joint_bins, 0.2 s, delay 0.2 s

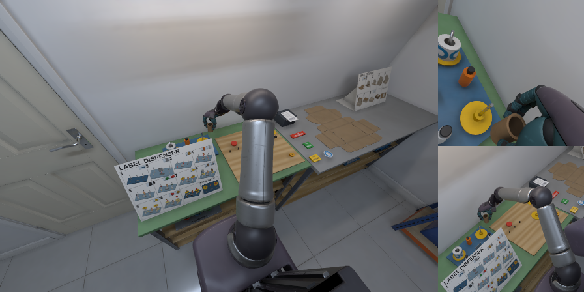R joints 24 47 13 73 29 40 -69, 683 -87 160, -1 0 -100, 84 54 0, 29, tips 15 25 124, 23 69 126, 6 69 125, -10 42 56, -22 42 50. Torso joints 700. Base. Camera 16 123 763, 62 -25 -75, -37 -93 0

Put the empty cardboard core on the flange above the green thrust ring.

125 129 128 127 126 127 129 38 128 128 128 128 128 128 128 128 128 128 128 128 128 128 128 128 128 128 128
